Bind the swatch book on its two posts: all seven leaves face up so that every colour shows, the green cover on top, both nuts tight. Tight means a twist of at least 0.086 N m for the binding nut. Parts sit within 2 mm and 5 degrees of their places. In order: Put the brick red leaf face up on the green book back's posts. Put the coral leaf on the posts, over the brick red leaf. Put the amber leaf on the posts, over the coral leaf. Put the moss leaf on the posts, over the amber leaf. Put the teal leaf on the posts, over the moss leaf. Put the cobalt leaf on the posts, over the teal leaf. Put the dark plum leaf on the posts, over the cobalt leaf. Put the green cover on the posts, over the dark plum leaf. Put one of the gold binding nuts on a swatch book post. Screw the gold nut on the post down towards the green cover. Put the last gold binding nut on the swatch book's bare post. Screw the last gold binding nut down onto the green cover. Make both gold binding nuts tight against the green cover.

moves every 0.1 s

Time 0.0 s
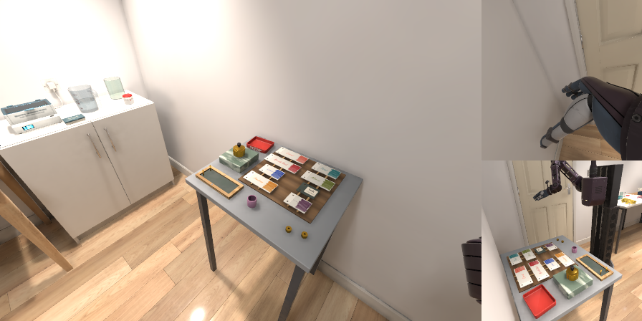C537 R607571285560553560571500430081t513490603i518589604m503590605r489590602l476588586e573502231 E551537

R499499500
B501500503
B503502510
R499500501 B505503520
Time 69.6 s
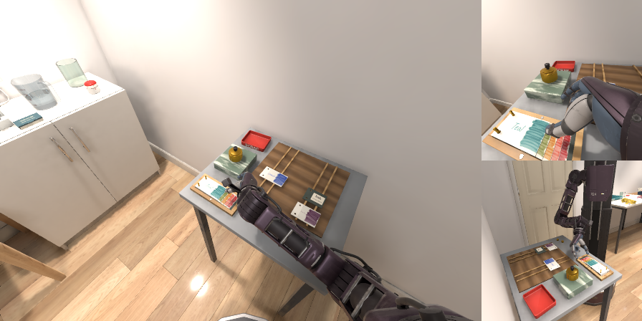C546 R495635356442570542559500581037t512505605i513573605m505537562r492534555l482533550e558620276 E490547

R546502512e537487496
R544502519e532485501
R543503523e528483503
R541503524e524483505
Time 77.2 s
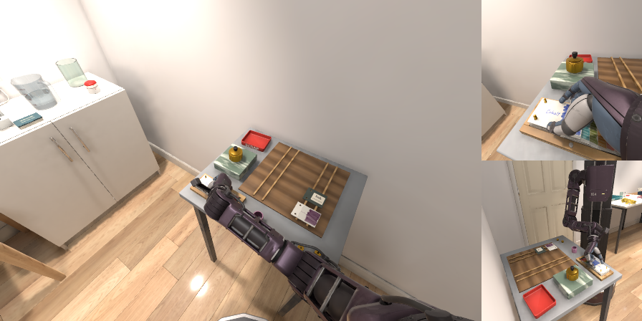C546 R472642360444571542559500580027t512510604i513563605m505537556r491535550l482534545e536621281 E490547

R500502499
Rt500504500i500498500m500500502r500499501l501500501
Rt500499500i500505500m500500504r500500502
Rt500496500i500510500m500500505r500498503l501498503
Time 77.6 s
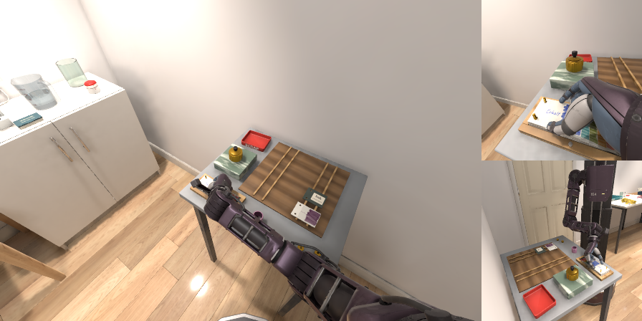C546 R473642360444572542560500580027t512510604i513563606m505537558r491535551l482534546e536621281 E490547

Rt500494500i500511500m500500505r500498503
Rt500495500i500507500r500499503l500499502
Rt500498500l500500501
hold
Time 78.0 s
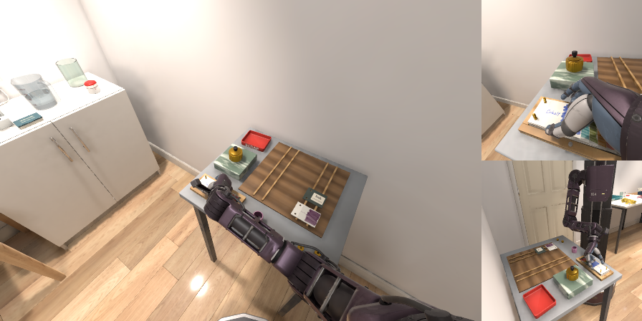C546 R473642360444572542560500580037t512505604i513573606m505537563r491534555l482532549e536621281 E490547

Rr500501501l500501501
hold
Rr500500501
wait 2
R501490499e504497504
R506482497e508497505
R521483493e521500498
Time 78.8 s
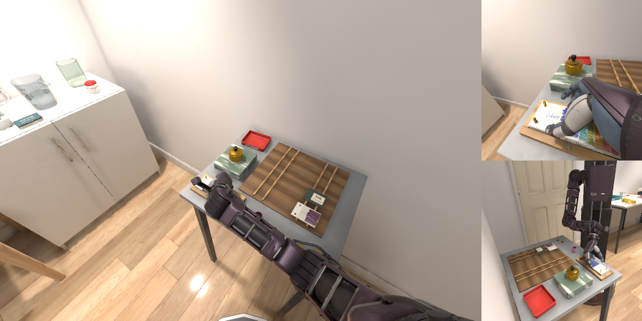C546 R473640360444572542560500580037t512505604i513573606m505537563r492534556l482533550e538620282 E490547

R536489487e535503490
R546494484e545502484
R550499483500500501500e549499480
R552501482e551495477
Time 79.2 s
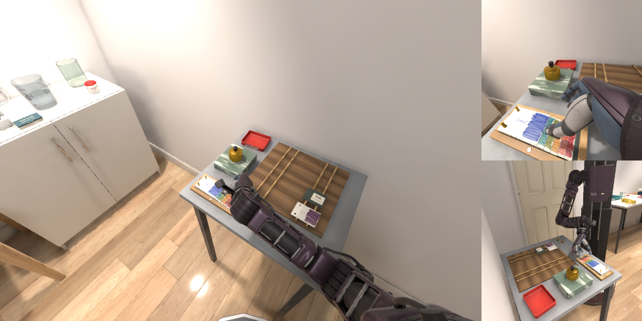C546 R492636353444571542560500580037t512505604i513573606m505537563r492534556l482533550e555621275 E490547

R552502482501500500500e551491476
R552502482501500500500e551486475
R551501483
R551502483
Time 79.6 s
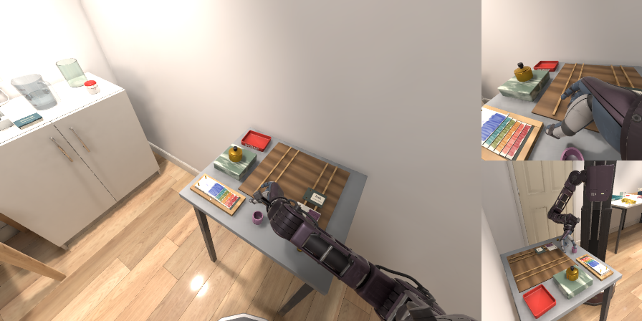C546 R515637346443571542560500580037t512505604i513573606m505537563r492534556l482533550e577615264 E490547

R551502483501500501500
R551502483e545464474
R551501483
R546501485
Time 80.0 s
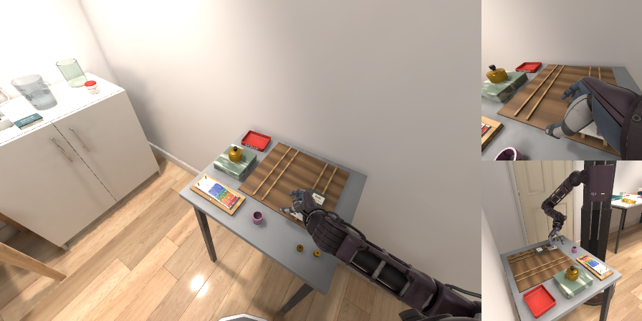C546 R537637338442570543559500580037t512505604i513573606m505537563r492534556l482533550e596601253 E490547

R540501487500500500500
R529501490
R518500493500500500500
R508500497
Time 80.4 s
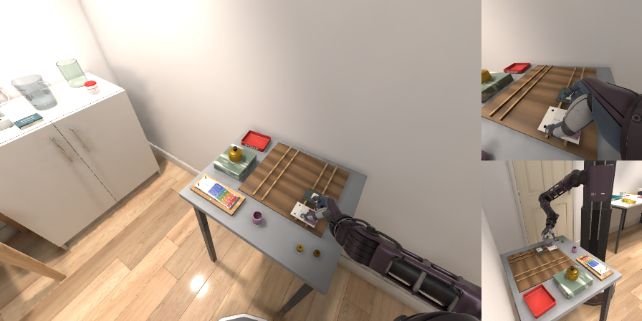C546 R551638333442569543559500581037t512505604i513573606m505537563r492534556l482533550e603589246 E490547

hold
hold
hold
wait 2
R499507500
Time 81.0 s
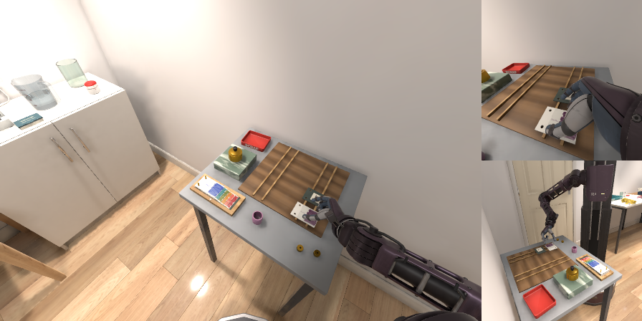C546 R551638333442569543559500581037t512505604i513573606m505537563r492534556l482533550e604589245 E490547

R499513500
R499514500
R498513499t500505500i500496500
R498510499
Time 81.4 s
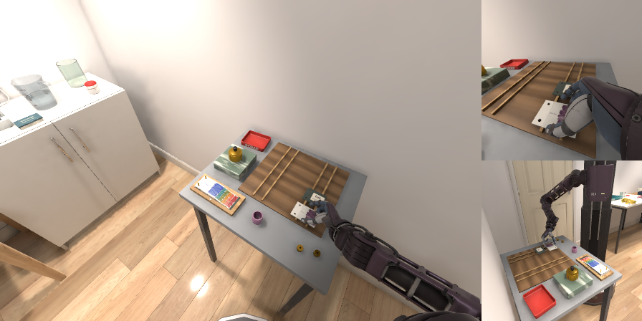C546 R551643333442569543559500581036t512506604i513573606m505537563r492534556l482533550e601594244 E490547

R499506500
R499503500t500504500i500496500
R499502500t500504500i500496500
Rt500504500i500496500e502498502
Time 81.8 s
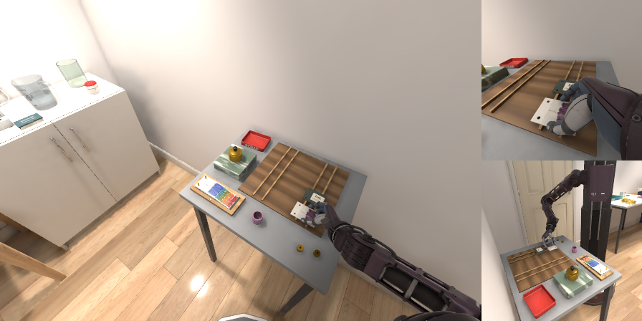C546 R551645333442569543559500581029t513511604i513568606m505537563r492534556l482533550e600595244 E490547

Rt499504500i500495500
Rt499504500
Rt499504500i500495500
Rt499500500i500495500
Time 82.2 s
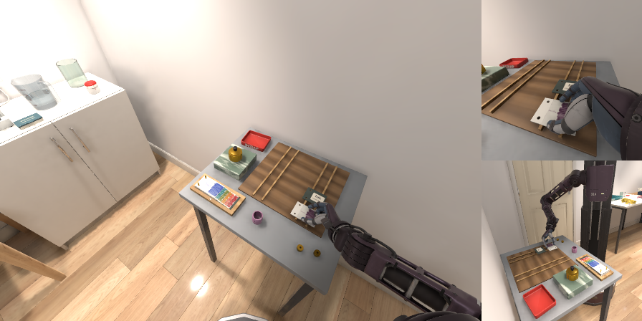C546 R551645333442569543559500581026t514512605i513565606m505537563r492534556l482533550e601594244 E490547

Ri500494500
Rt499502500i500497500
Rt499507499i500494498m500500499r500500499
R499501500t500512499i501490498m500500497r500500497l501500498
Rt500515498i501487497
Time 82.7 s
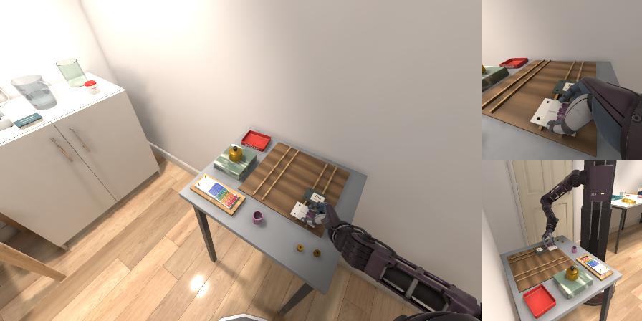C546 R551645333442569543559500581026t514511605i513564605m505537562r492534555l482533550e601594244 E490547

Rm500500497
Rm500500497r500500498l501500498
Rr500500498
R499499500
R499491500m500500497r500500498l500500498
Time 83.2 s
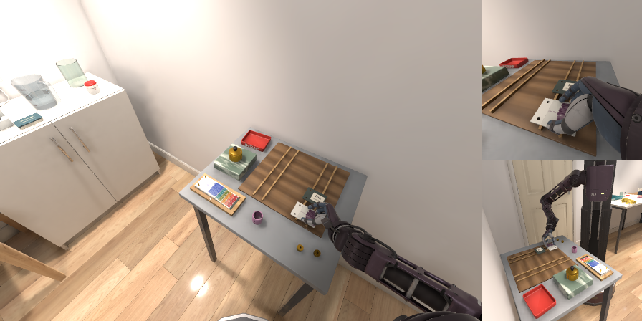C546 R551644333442570543559500581026t513511605i513564605m505537557r492533551l483533546e601594244 E490547

R496482502t500512498i501489498r500500498
R485478505t500508499i500493499r500500498l500500498
R472479509t500507499i500494499r500501499l500501499
R459487513
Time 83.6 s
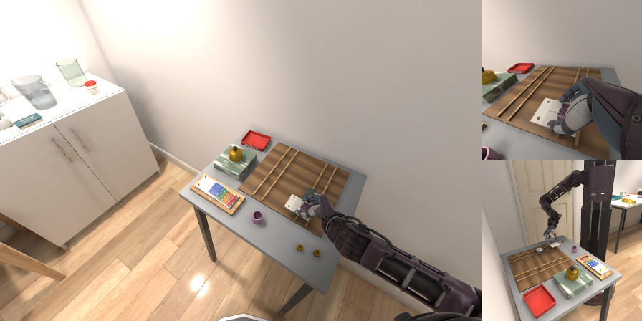C546 R543636336442570543559500580026t513511605i512564605m505537555r492534549l482534544e601593248 E490547

R451496515500499499500r500502500e471535525
R448500516m500500501e464537526
R448500516i501493499l500500501e460535526
R448500515499500500500e456531526
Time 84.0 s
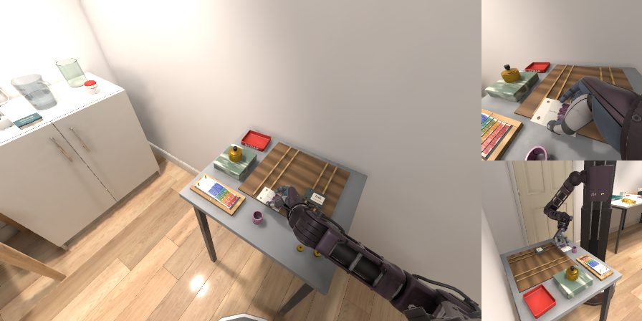C546 R521636343443570542559499581026t513512604i513564605m505537556r492535549l482534545e586609260 E490547

R449500515e454526525
R448500516500499499500e452521524
R448500516500499499500e451517524
R449500515e452512523
